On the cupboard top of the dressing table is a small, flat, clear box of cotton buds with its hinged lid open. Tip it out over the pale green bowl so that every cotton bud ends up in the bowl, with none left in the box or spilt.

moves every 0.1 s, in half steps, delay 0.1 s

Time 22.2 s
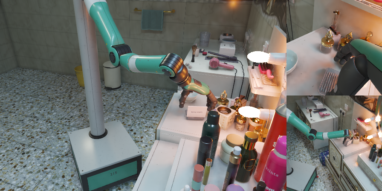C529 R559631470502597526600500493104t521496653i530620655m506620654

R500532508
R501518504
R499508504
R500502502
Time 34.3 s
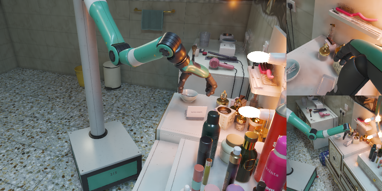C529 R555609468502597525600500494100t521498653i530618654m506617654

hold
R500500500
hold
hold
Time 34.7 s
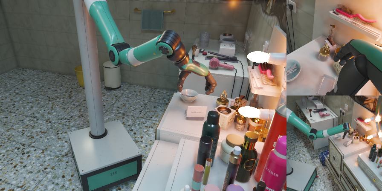C529 R555608468502597526600500494100t521498653i530618654m506617654

hold
hold
hold
hold
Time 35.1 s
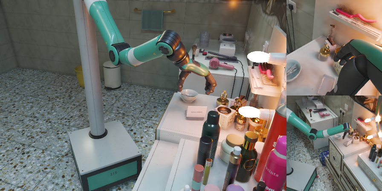C529 R555608468502597526600500494100t521498653i530618654m506617654

done
